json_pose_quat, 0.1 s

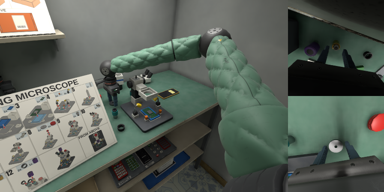R 812 -293 834, 0 0 -100, 100 8 0, 57. L 980 182 891, 0 0 -100, 9 -100 0, 43. Base. Camera 139 -53 1297, 70 -49 -52, -57 -82 1
{"right": {"position": [0.812, -0.293, 0.834], "rotation": [0.000, -0.677, -0.736, 0.000], "gripper": 0.057}, "left": {"position": [0.980, 0.182, 0.891], "rotation": [0.001, 0.999, 0.046, 0.002], "gripper": 0.043}, "base": [0.000, 0.000, 0.000]}

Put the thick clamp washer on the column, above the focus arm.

{"right": {"position": [0.812, -0.292, 0.834], "rotation": [-0.001, -0.677, -0.736, 0.000], "gripper": 0.033}}
